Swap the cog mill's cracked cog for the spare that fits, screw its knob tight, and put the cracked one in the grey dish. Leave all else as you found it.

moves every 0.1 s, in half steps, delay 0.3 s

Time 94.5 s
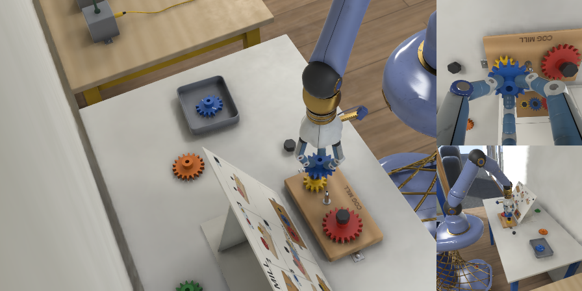C551 R520795472500600501478501403020t500483645i515509645m484509645e558677521

R500520500
R499506502t499511495i487493494m515490492
Rt499509496i490495495m512492493
hold
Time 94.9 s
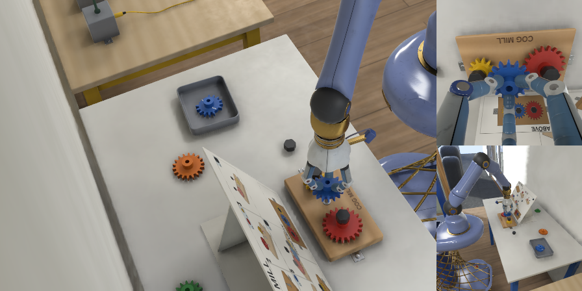C551 R522801464500600501478501402020t500483645i515509645m484509645e554681513

Ri489495495
R500500500500496500500
R500504500500494500500
R499512502500496500500
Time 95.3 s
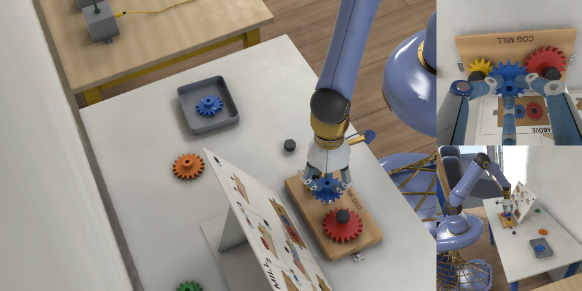C551 R522801464500600500478500402020t500482646i516509645m484509645e554682513

R500520500
R500526500
R500526500
R502526501
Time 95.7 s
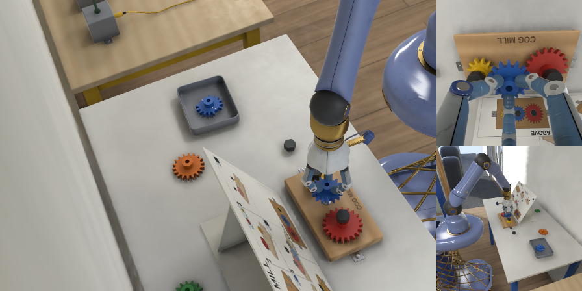C551 R522803464500600500481500402020t500482646i515509645m483509645e553682513

R500526500
R500524500
R500520500
R500510500
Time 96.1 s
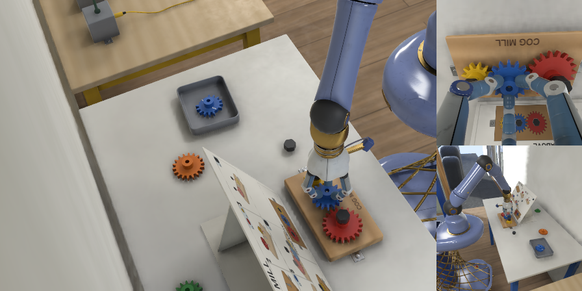C551 R522809464500600500481500402020t500482646i515509645m483509645e551685511

hold
Rt499511495i488493493m514490492
Rt499509496i490494495m512491493
Rt499507497i492495496m510493495
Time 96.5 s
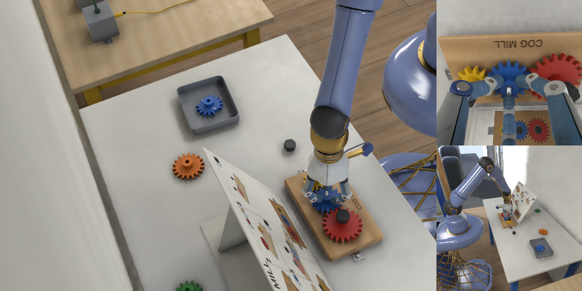C551 R522812464500600500481500402020t500483646i515509645m483509645e549687509

Rt500503499i497499499m504498499
Rt500499500i500501500m500501500
Rt500499500i501501500m499501500
Rt500498500i502501500m498501500
Rt500498500i502501500
Rt500496500i503502500m497502500
Rm498501500
Rt500496500i503502500m498501500
Ri503501501m498501501
R500498500i502501501
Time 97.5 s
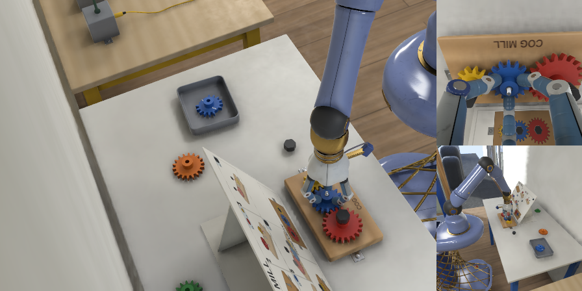C551 R522813464500600500481500402029t500478646i519511646m480511646e549687509

R500484500t500499501
R499466502t500496500i503502500m497502500
R496446509500498500500t500495500i504502500m496503500
R492436523500492500500
R477452557500470500500
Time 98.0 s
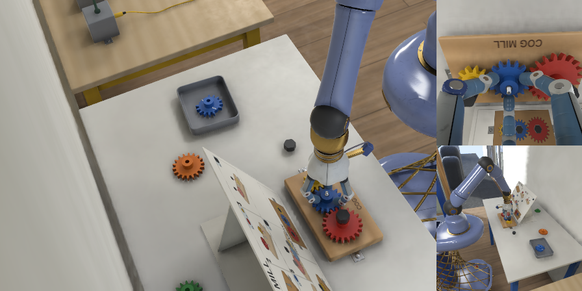C551 R522811464500600500481500402035t500475646i522513646m478512647e550687510

R465480587500448500500
R458496601503432499500
R457500603503426499500
R457502606502422501500e482504583
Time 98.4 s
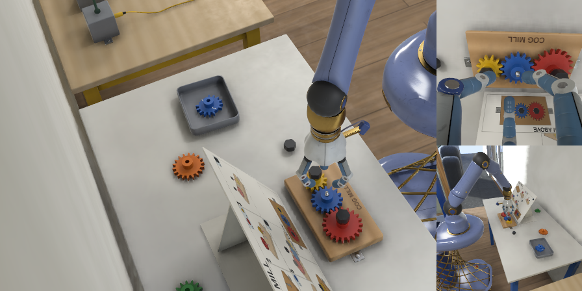C551 R520800470500600500492500400043t500470646i525515646m474515647e554680518

R459508604502422501500e480508582
R464524589503422499500e475520567
R471540570503424499500
R484542540502438501500
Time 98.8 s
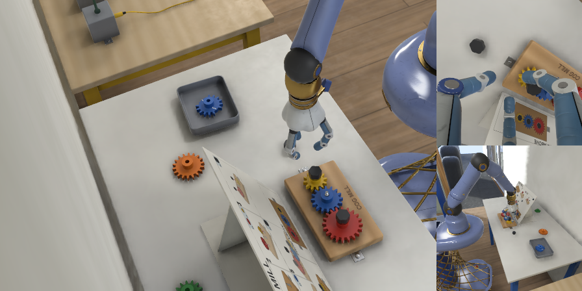C551 R511799493500600500545500411044t500470646i526515646m474515647e551679536

R496536514500452500500
R500522500500474500500
hold
R500500500
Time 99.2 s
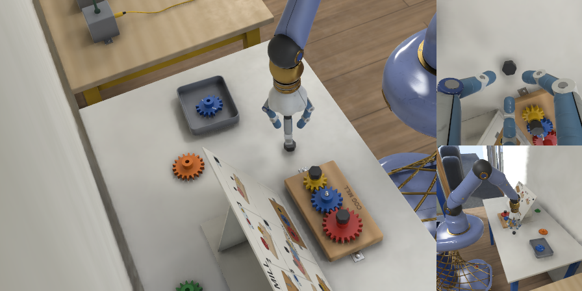C551 R504807508500600500585500447044t500470646i526515646m474515647e545685548

hold
hold
hold
R503514499i499500499m501499499
R503530499t500504499i493496498m507496498
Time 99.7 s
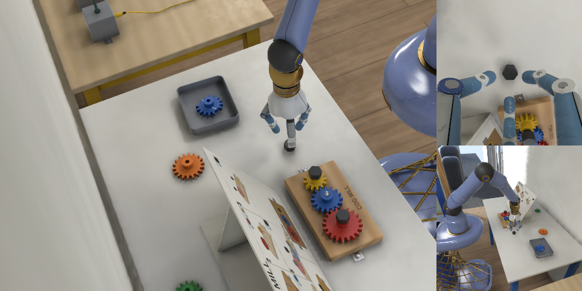C551 R504809508500600500590500457044t500470646i526515646m474515647e543687549

R500538500t500501500i499499500m501499500
R500542500t500502500i498499500m503498500
R500536500t500507498i492496497m508495497
R500526500t500503501i497499501m503498501
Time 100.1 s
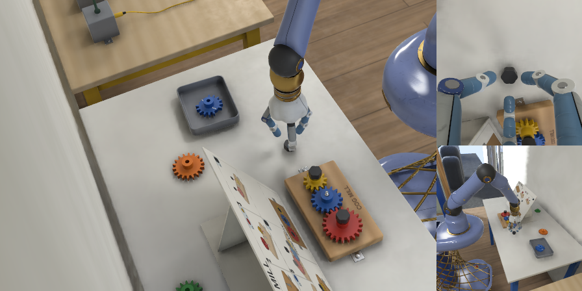C551 R505814508501600500590499457038t500471646i523513645m477513646e541689548

R500512500t500507501i494497501m502499501
R500504500t500499501i501500501m500500501
Rt500508497i490494496m511494495
Rt500511495i487492493m515491493
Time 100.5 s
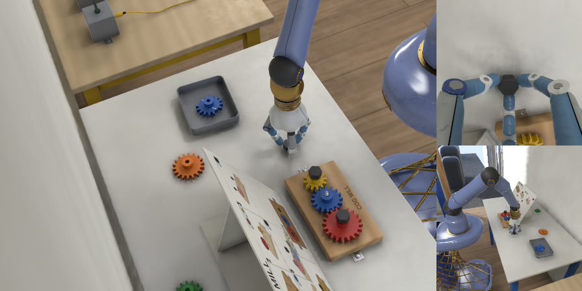C551 R505821508501600500590499457029t500476646i519511645m481511646e537693546

R500496500500498500500t500507497i491495496m509495496
R500482500t500508497i490495496m510494496
R500462500500494500500t500510496i488494494m511493494
R502434497500470500500m512492494
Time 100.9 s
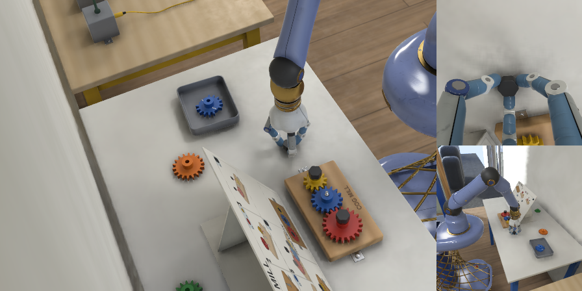C551 R505821508500600500590500457024t500478646i517509645m484510645e537693546

R506414487502444501500i488493494
R519420455502426501500t500512495i486492492m514491492
R531438423500414500500t500513494i484491491m516490491
R538466401501410498500t500514493i483491490m517489490
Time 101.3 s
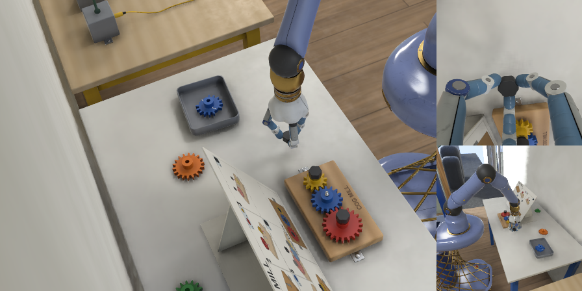C551 R505810507500600500596500472024t500478646i517509645m483510645e541689548

R544488392501412498500t500514494i483491491
R546498389500412500500
R544500392500416500500
R538506405498432499500
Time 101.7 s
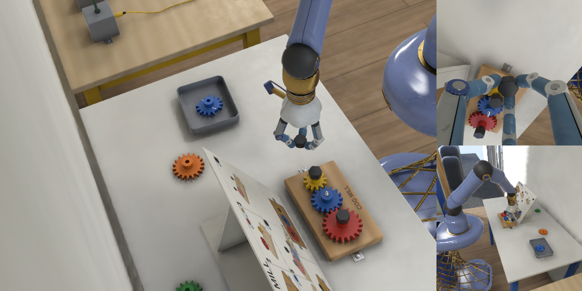C551 R512799490500600501594500535023t500479645i516509645m484510645e544685547

R530514424498452499500
R519522455498474499500
R508526484
R501516498499500502500
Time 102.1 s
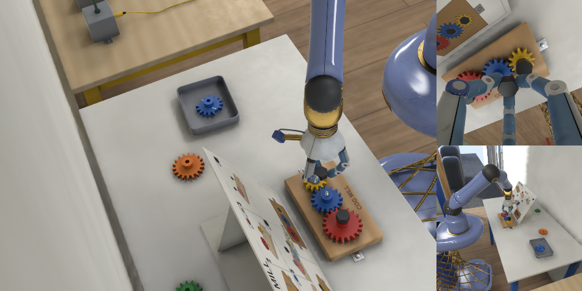C551 R521800468500600501560499580023t500478646i516509645m484509645e538692536

R500504500
hold
hold
hold
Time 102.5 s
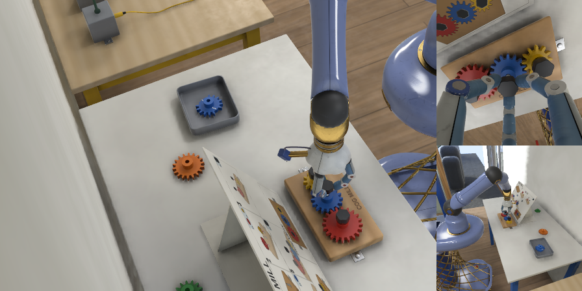C551 R522804464500600500554500584023t500478646i516509645m484509645e535696531

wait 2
R502502501
R502508501
R500512500
R500514500
R500512500
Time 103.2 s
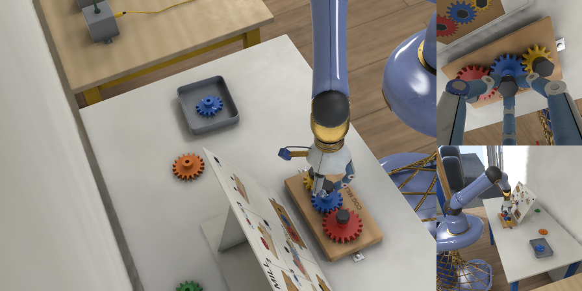C551 R522805464500600500554500584023t500478646i516509645m484509645e535696531

R500508500
hold
hold
R500500500500518500500
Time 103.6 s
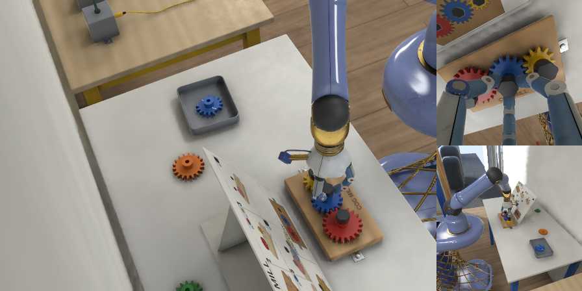C551 R522807464500600500554500584023t500478646i516509645m484509645e534697530

R500502500498540499500
R501502498498568499500
R501500498500592500500
R501502498500602500500
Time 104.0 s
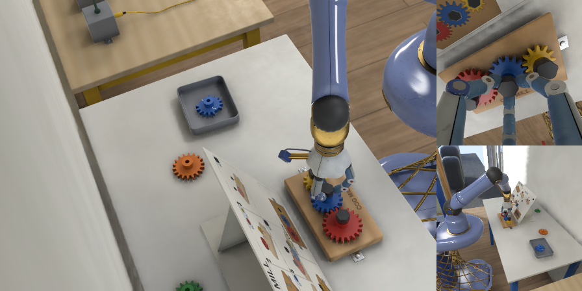C551 R522807464500600500562500578023t500479645i516509645m484509645e534697529

R501502498498604499500
R500500500498606499500
R500502500501604498500
R498502499501604498500
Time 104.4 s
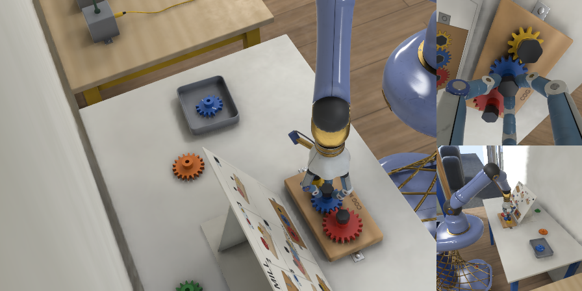C551 R523808464500600500598500521023t500479645i517509645m484509645e539693525

R498500499498604499500e517488478
R500500500498604499500m516488491
R498502499498606499500
R498502499500606500500
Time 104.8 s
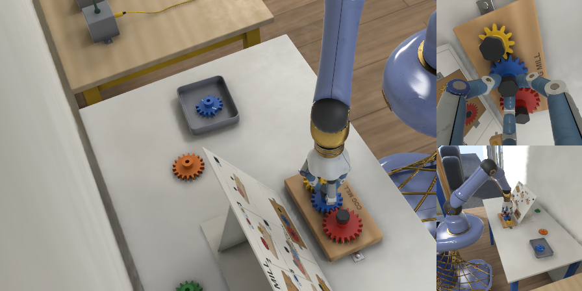C551 R522808464500600500583500445023t500479646i517509645m484510645e544689519

R498502499500604500500
R497500501498604499500
R497502501498604499500
R497502501500604500500
